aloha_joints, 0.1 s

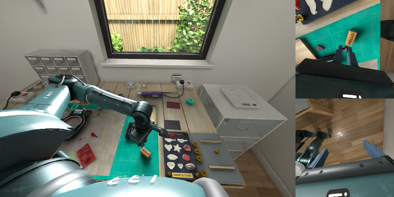R joints 108 106 -97 124 -88 103 0, 267 -460 213, -2 0 -100, 31 -95 -1, 110. L joints 75 52 -98 129 70 -82 -18, 318 176 65, -1 2 -100, -99 13 2, 17. Torso joints 460. Base. Head 28 40. Camera 105 39 548, 68 36 -64, 46 -89 0
[1.303, 0.899, -1.710, 2.254, 1.226, -1.431, -0.311, 0.15, 1.885, 1.857, -1.692, 2.164, -1.537, 1.789, 0.002, 1.00, 0.460, 0.000, 0.000, 0.000, 0.482, 0.697]

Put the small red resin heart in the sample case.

[1.262, 0.751, -1.662, 2.212, 1.217, -1.488, 0.098, 0.10, 1.885, 1.857, -1.692, 2.164, -1.537, 1.789, 0.001, 1.00, 0.460, 0.000, 0.000, 0.000, 0.479, 0.697]
